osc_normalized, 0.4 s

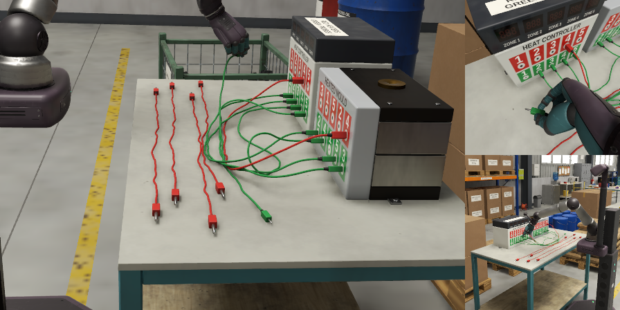R 608 313 158, 22 54 -81, 64 -71 -30, 1, tips 16 36 123, 16 57 124, 7 45 63, -10 43 56, -22 42 51. Base. Camera 357 -1601 574, 12 93 -36, 99 -11 5

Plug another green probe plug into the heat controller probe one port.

[0.234, -0.111, 0.041, -0.049, 0.044, -0.434, 1.00, 0.000, -0.039, 0.010, -0.007, 0.038, 0.015, 0.000, 0.000, -0.007, 0.000, 0.000, 0.000, 0.000, 0.000, 0.000, 0.000, 0.000, 0.000]
